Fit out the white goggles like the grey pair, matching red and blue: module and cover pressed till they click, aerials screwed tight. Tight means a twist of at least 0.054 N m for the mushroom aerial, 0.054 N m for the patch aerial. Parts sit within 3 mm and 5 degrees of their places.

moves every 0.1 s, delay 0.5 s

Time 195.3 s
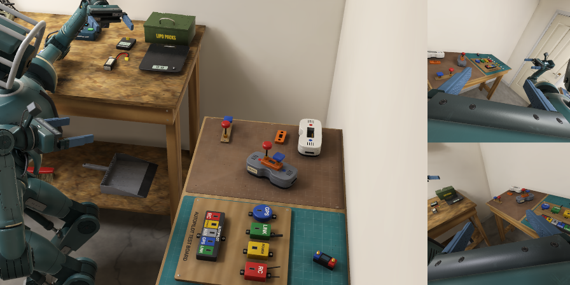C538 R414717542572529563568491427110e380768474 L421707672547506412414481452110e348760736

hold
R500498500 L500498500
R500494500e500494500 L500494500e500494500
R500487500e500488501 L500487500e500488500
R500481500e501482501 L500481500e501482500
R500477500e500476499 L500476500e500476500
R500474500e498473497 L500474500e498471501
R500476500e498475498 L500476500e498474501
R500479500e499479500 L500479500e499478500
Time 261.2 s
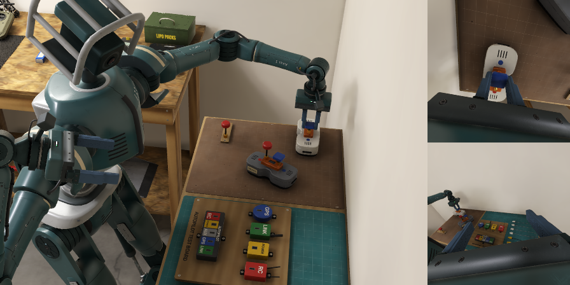C538 R453676461594529519522491403110e390727419 L583770620501600501404500529029e512709646

L500503500500552500500
L500503500500541500500
L500503500500521500500
hold
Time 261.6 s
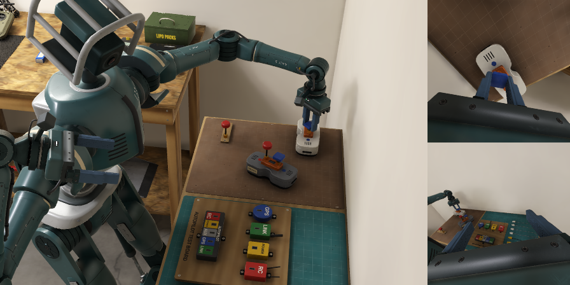C538 R453676461594529519522491403110e389727419 L583770620501600501451499587029e512709646

hold
L500503500500500500516
hold
hold
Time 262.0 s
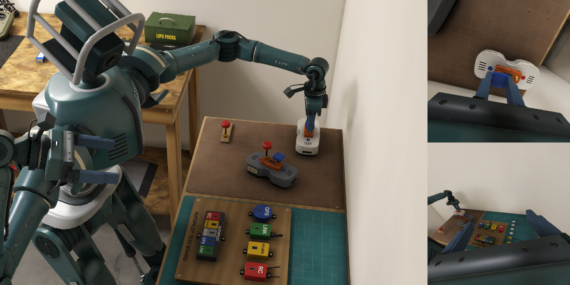C538 R453676461594529519522491403110e389727419 L582770620501600501513499599029e512710646

hold
L500499500500499500500
L500498500500492500500
L500498500500483500500
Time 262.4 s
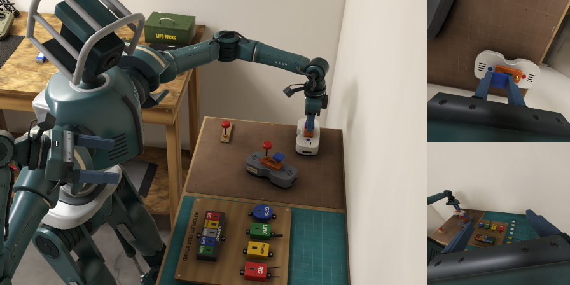C538 R453676461594529519522491403110e389727419 L582771620500600501515499599036e512710646

L500498500500468500500
L500499500500455500500e501495500
L500500500500450500500
L500500500500449500500
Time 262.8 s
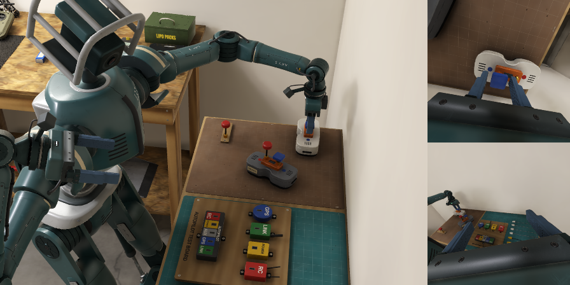C538 R453676461594529519522491403110e389727419 L582771620500600501513499599045e512710646

L500500500500448500500
L500500500499448500500
L500500500499448500500
L500500500500448500500
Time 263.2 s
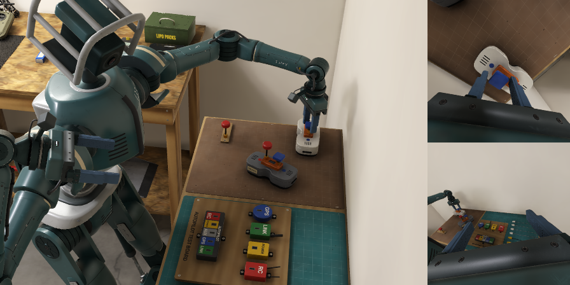C538 R453676461594529519522491403110e389727419 L583770620501600501462499593045e512709646

L500500500500448501500
L500500500500449500500
L500500500500448500500
L500500500500448500500
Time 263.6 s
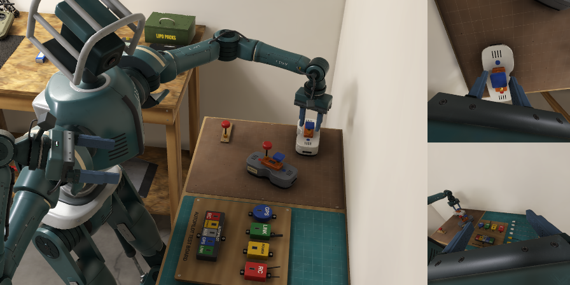C538 R453676461594529519522491403110e389727419 L582770620501600501409500541045e512709646

L500500500500448500500
L500500500500448500500e501496500
L500500500500448500500
L500500500500448500500
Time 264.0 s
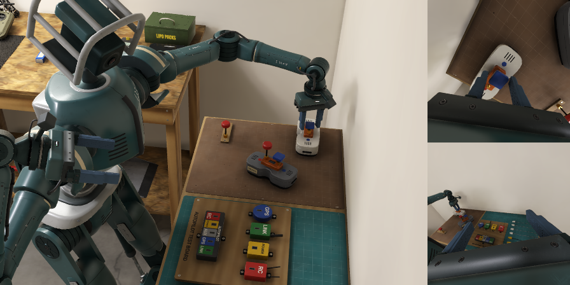C538 R453676461594529519522491403110e389727419 L583770620500600501406501467045e512709646

L500501500500448500500
L500500500500448500500
L500500500500449500500
L500500500500448500500
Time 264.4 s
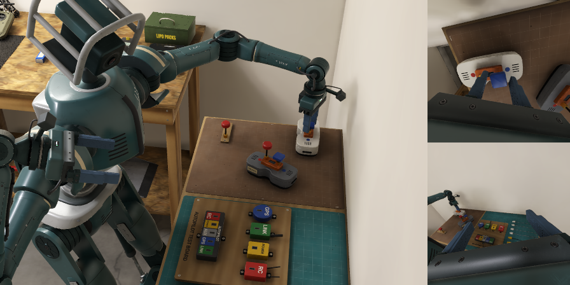C538 R453676461594529519522491403110e389727419 L582770620500600501455501411045e512709646

L500500500500448500500
L500500500500448500500
L500500500500448500500
L500500500500451500500e500498500
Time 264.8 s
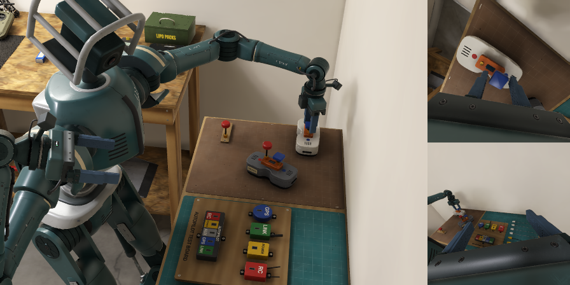C538 R453676461594529519522491403110e389727419 L583770620501600501529501404045e512709646

L500500500500469500500
hold
hold
L500500500499500500479
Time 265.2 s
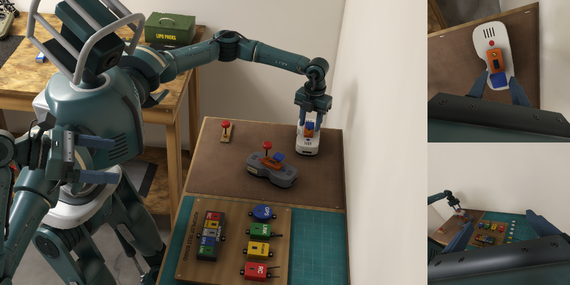C538 R453676461594529519522491403110e389727419 L583770620501600501587500450045e512709646

hold
L500500500500500500500
hold
hold
